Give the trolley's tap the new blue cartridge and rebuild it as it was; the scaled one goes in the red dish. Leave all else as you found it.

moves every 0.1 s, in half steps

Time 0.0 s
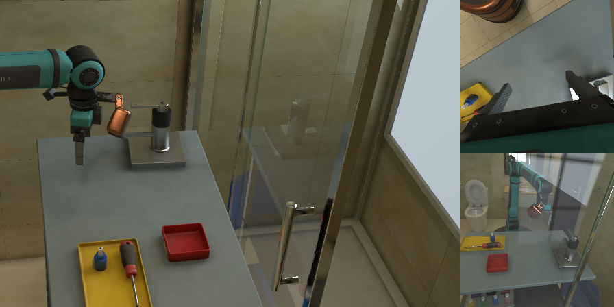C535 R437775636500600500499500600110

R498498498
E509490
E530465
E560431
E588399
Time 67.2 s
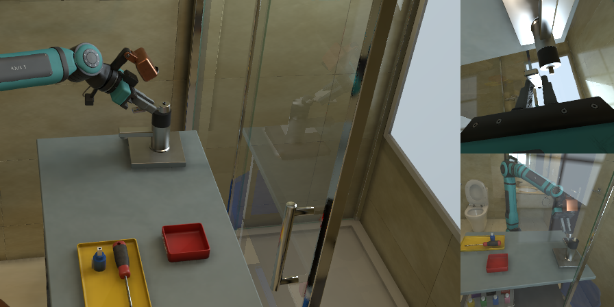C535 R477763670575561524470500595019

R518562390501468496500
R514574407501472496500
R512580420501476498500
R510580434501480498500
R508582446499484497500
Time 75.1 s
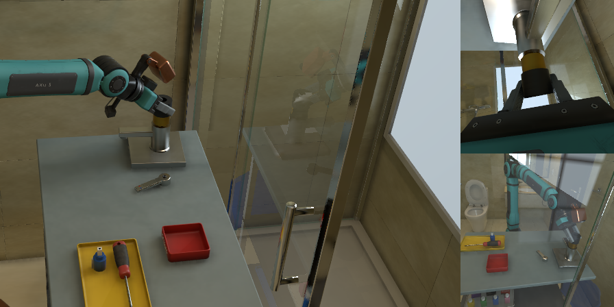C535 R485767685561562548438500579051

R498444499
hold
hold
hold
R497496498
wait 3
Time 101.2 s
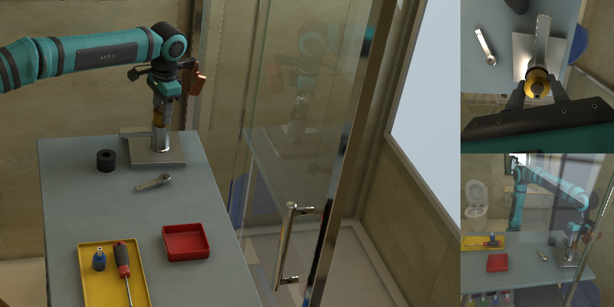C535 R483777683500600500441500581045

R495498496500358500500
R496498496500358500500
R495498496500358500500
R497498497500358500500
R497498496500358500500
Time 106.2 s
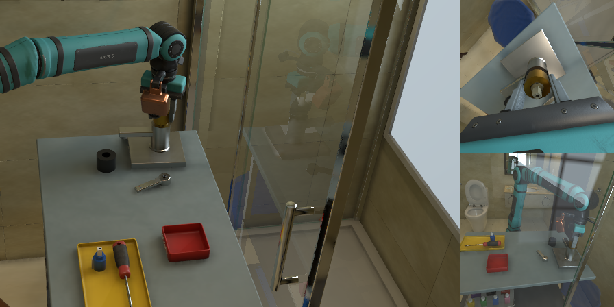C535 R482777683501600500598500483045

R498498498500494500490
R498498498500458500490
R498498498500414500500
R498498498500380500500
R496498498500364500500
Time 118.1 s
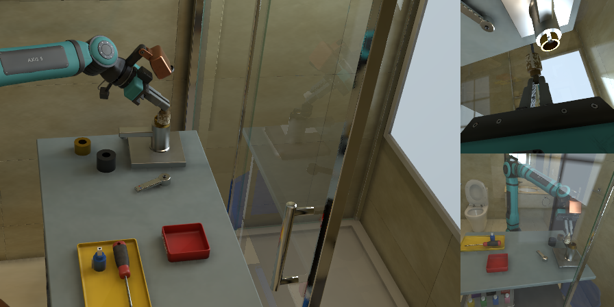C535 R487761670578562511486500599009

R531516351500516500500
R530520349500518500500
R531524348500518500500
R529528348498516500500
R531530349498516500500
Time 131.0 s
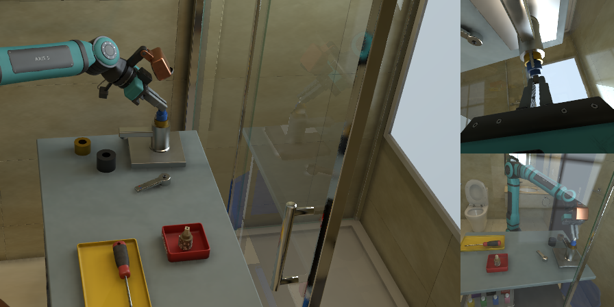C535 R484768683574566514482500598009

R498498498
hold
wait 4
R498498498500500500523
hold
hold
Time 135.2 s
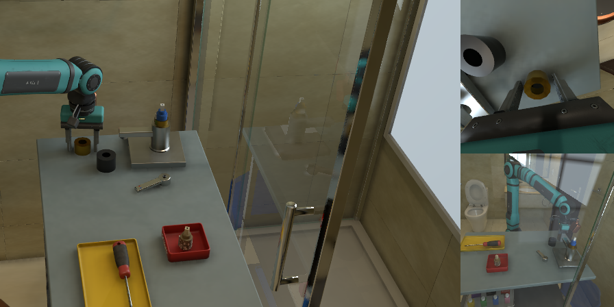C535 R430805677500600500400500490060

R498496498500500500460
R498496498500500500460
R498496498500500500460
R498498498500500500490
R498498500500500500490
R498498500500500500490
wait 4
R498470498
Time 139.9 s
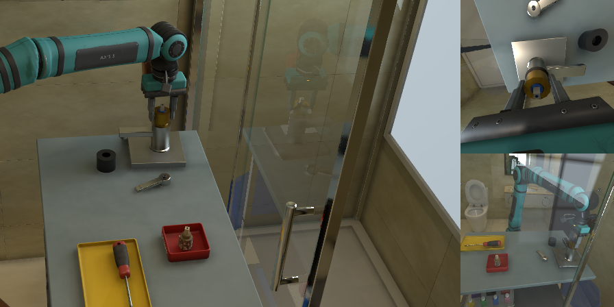C535 R482777683500600500403500477045

R499502498500642500500
R498502498500642500500
R498500498500642500500
R497500499498644501500
R499500498498646501500
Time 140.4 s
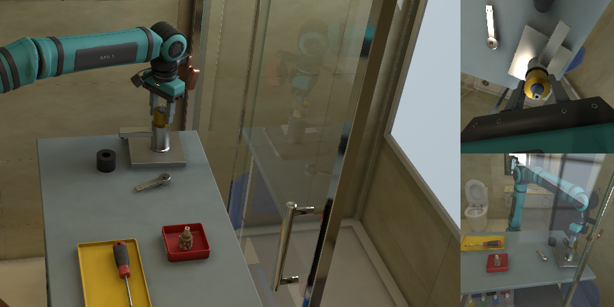C535 R482777683500600501429500571045

R499500499499646501500
R498500499500646500500
R498500499500646500500
R498500498500646500500
R498500498500646500500
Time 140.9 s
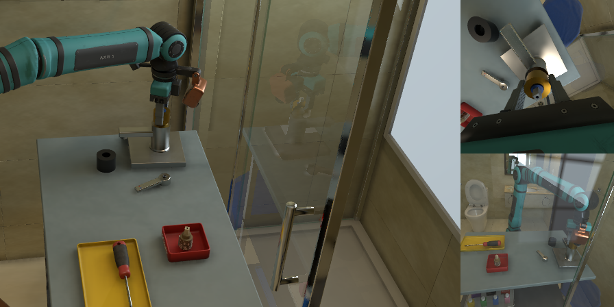C535 R482777683500600500526500597045

R498500499500646500500
R499500498500648500500
R499500498498648501500
R498500499499646502500
R498500499499646502500
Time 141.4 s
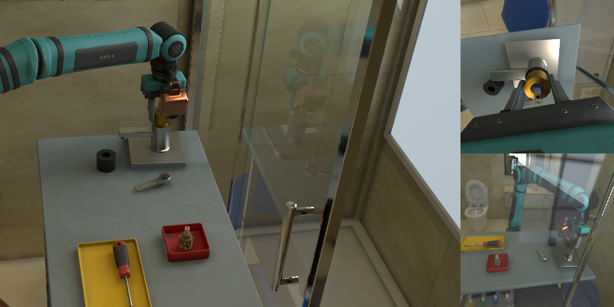C535 R482777683500600500597500525045

R499500498499642502500
R498500498500608502500
R498500498500564502500
hold
hold
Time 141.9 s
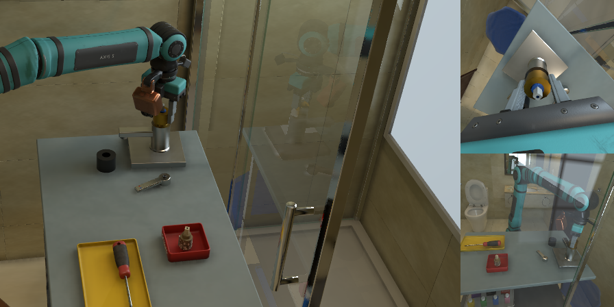C535 R482777683500600500591500458045

hold
hold
R497500499501500502511
R497498499501492502500
R497498499500454500500
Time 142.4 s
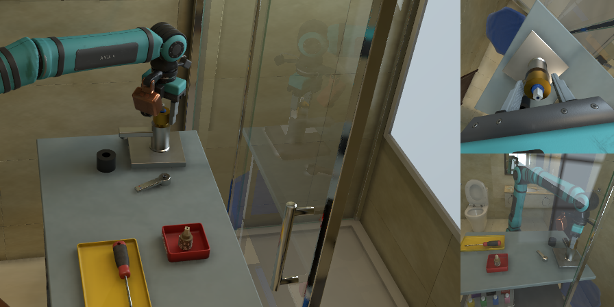C535 R482778683500600500591500459056

R498494496500410500500
R497496497500378500500
R497496497500364500500
R498498498500360500500
R498496498500358500500
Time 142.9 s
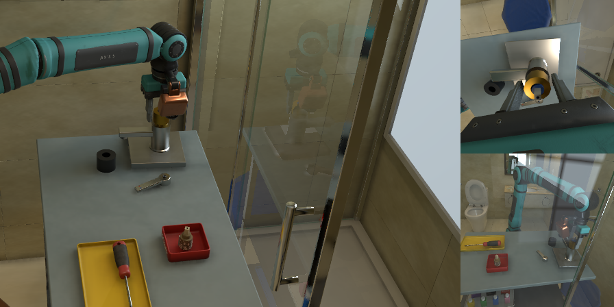C535 R482778683500600500590500544056

R498496499500358500500
R498496499503358499500
R499496499503358500500
R498496497502358499500
R498498496500358500500
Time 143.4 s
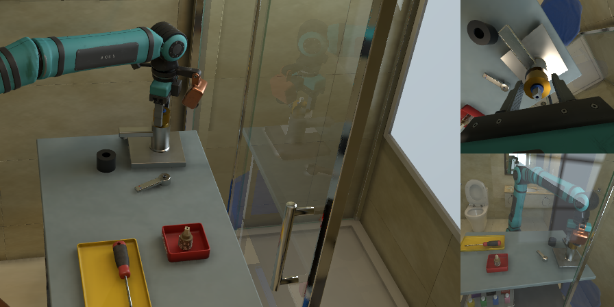C535 R482777683500600500510500599056

R498498498500360500500
R498498498500360500500
R498496500502360500500
R499496497503358499500
R498496499503358499500
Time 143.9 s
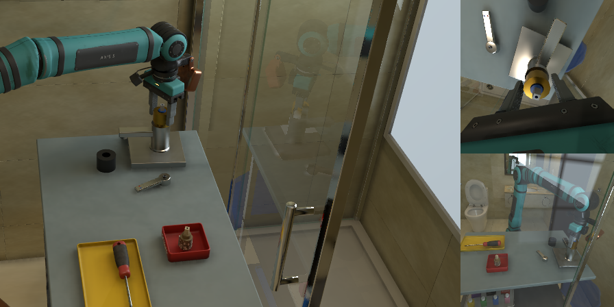C535 R482777683500600500421500561056

R497498497501358499500
R498498497500358500500
R497498499500358500500
R498496498500358500500
R498496498500360500500
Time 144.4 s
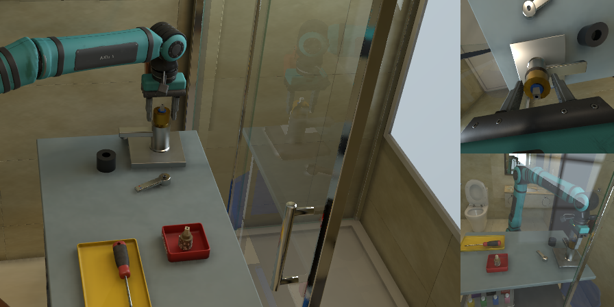C535 R482777683500600500406500465056

R499496498500360500500
R499498497500360500500
R498498499500358500500
R499498498500358500500
R497496499500358500500
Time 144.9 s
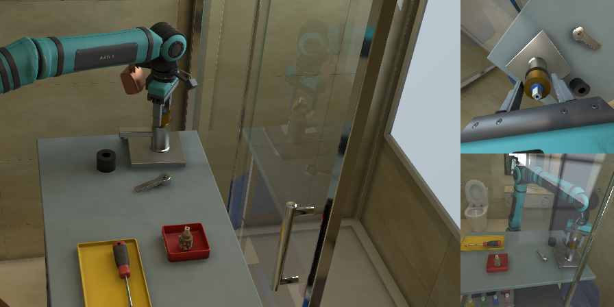C535 R482777683500600500480500402056

R497496499500386500500
R498496498500430500460
R498498498500470500460
R498498498500492500460
R498498498500500500490
R498498498500502500490
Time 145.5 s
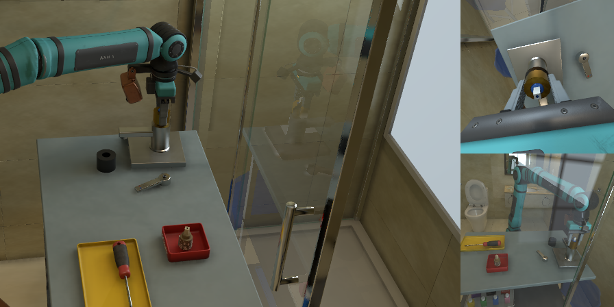C535 R482777683500600500521500402045

R498498498500530500490
R498498498500572500500
R498498498500612500500
R498498498500632500500
R498498498500638500500
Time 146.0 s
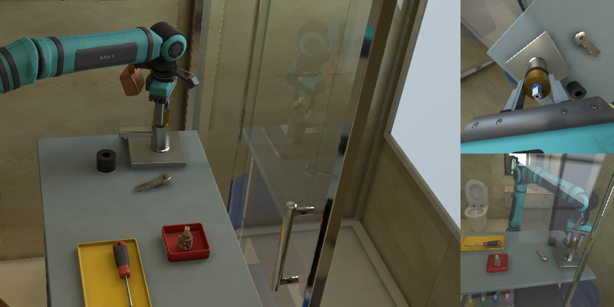C535 R482777683500600500470500405045

R497498499500640500500
R499498498500642500500
R499498498500642500500
R498498499500642500500
R498498499500642500500
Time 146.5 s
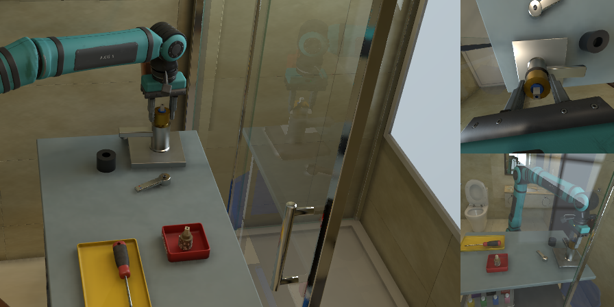C535 R482777683500600500403500475045

R499498498500642500500
R498498498500642500500
R498498498500642500500
R497498499500642500500
R497498499500640500500
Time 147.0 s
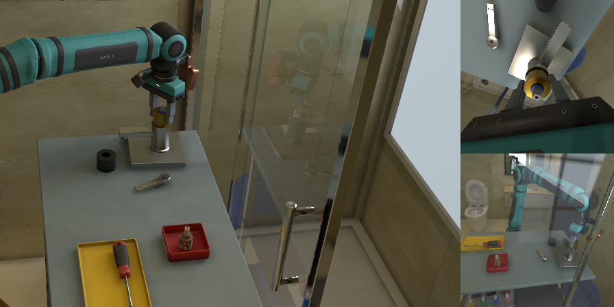C535 R482778683500600500428500569045

R499498499500640500500
R498498499500642500500
R498498499500642500500
R498498498500642500500
R498498498500642500500
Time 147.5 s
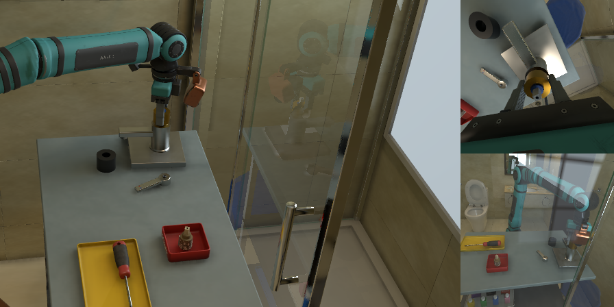C535 R482778683500600500520500598045

R498498498500642500500
R497498499500642500500
R497498500500640500500
R499498499500640500500
R498498499500642500500
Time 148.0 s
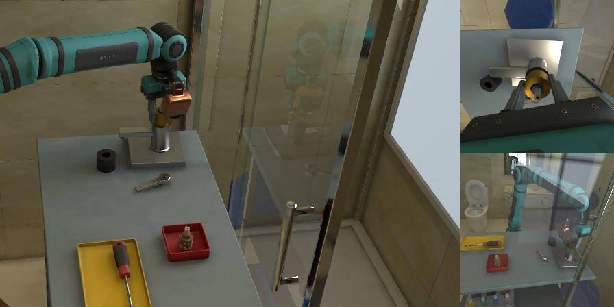C535 R482778683500600500594500535045

R498498499500642500500
R498498500500628500500
R498498498500588500500
hold
hold
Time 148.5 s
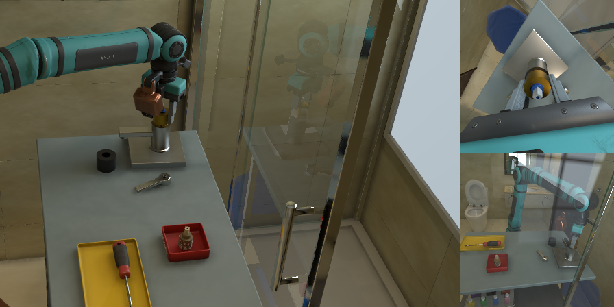C535 R482778683500600500591500459045

hold
hold
R497498499500500500511
hold
hold
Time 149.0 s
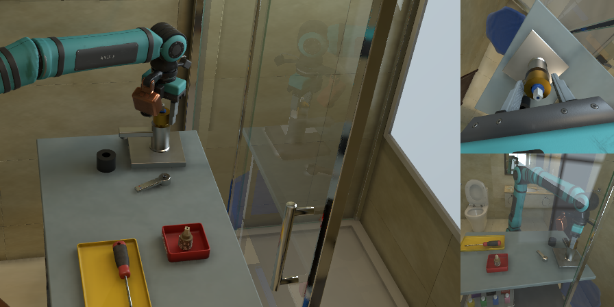C535 R482778683500600500591500458056

hold
hold
R499496498500468500500
R499496498500424500500
R499496498500384500500
R498496499502366499500
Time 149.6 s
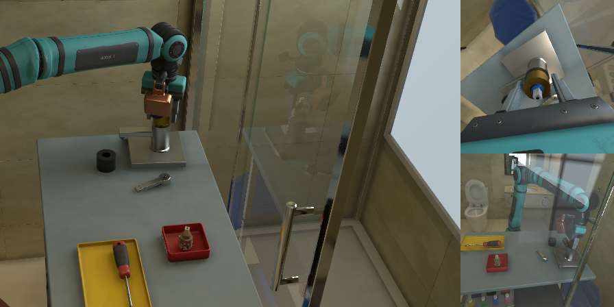C535 R482778683500600500600500499056

R498496498502360500500
R498498498502360500500
R499498498501358498500
R499498497501358498500
R497496497501358498500
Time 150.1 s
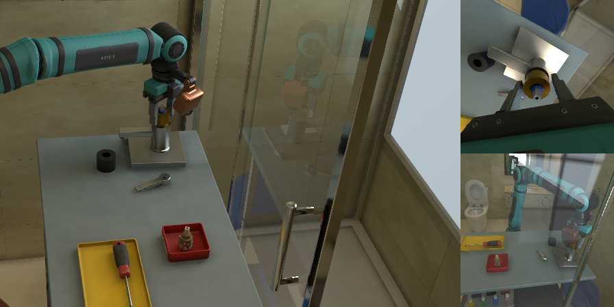C535 R482778683500600500554500584056

R498496497500360500500
R496496497500360500500
R498498499500358500500
R498498498502358500500
R498498498502358500500
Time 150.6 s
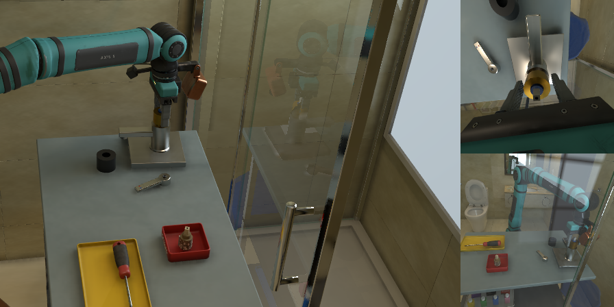C535 R482778683500600500457500590056

R499496497502360501500
R498496499500358500500
R499496499501358499500
R499498498502358499500
R498496496502360499500
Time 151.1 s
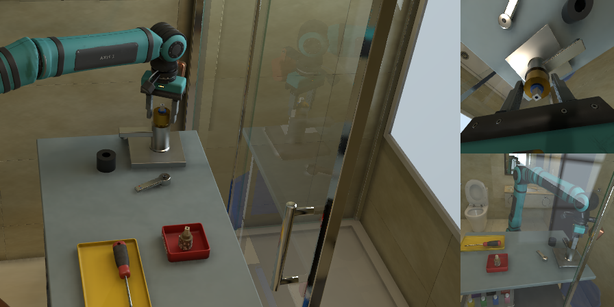C535 R482778683500600500401500511056

R497496497500360500500
R498498498500358500500
R498498500500358500500
R498498499500358500500
R498496499500360500500
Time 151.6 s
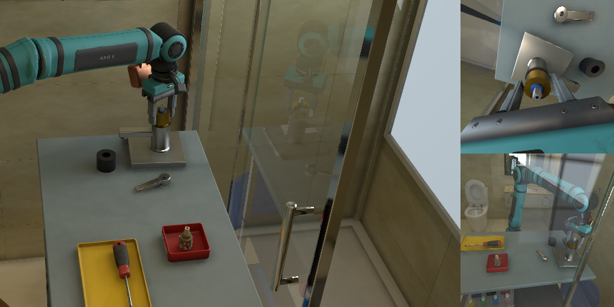C535 R482778683500600500438500421056

R497496497500358500500
R498496497500358500500
R497498499500376500500
R498498498500418500500
R498498498500460500460
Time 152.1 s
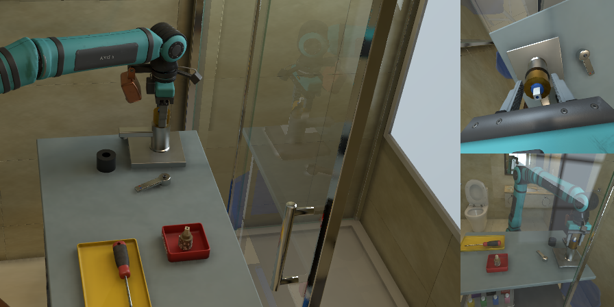C535 R482778683500600501518501402056

R498496498500486500460
R498496498500498500460
R498496498500500500490
R498496498500518500490
R498496498500558500490
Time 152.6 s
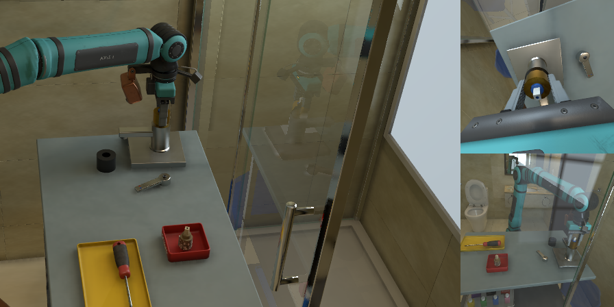C535 R482778683500600501516501401045

R498496498498600500500
R498496498498628500500
R498496498498638500500
R498496499498642500500
R499496498498642501500
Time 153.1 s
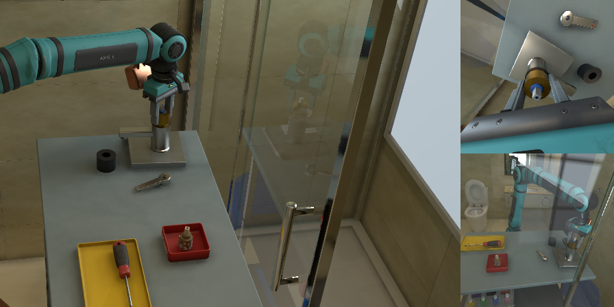C535 R482778683500600501432501427045

R499496498498642501500
R498496499499640502500
R498496499499642502500
R499496497499642502500
R498496498500642502500
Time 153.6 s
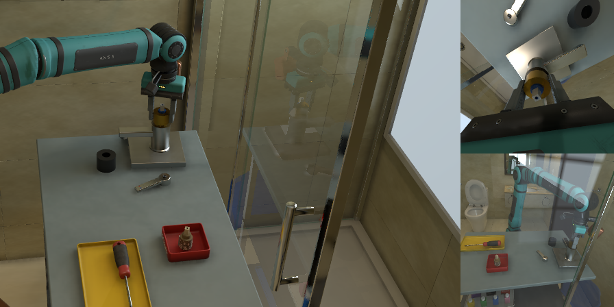C535 R482778683501600500402500519045

R498496498500642502500
R498496499501642502500
R497496499501642502500
R499496498501640502500
R498496499502640501500
